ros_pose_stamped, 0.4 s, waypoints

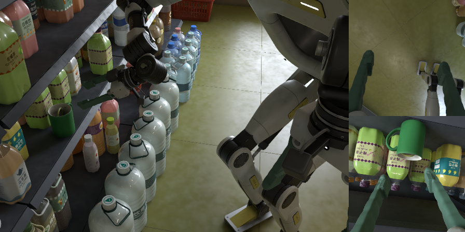R 572 -402 168, 64 -61 -47, 55 79 -29, 69. L 540 401 412, 0 0 -100, 0 -100 0, 124. Camera 889 568 835, -45 -66 -61, -83 56 1
right_pose: {position: {x: 0.5716, y: -0.4021, z: 0.1682}, orientation: {x: 0.186, y: 0.837, z: -0.268, w: 0.440}}
right_gripper: {position: 0.0687}
left_pose: {position: {x: 0.5398, y: 0.4010, z: 0.4122}, orientation: {x: -1.000, y: 0.000, z: 0.000, w: 0.000}}
left_gripper: {position: 0.1240}

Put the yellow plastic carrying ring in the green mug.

finished: true
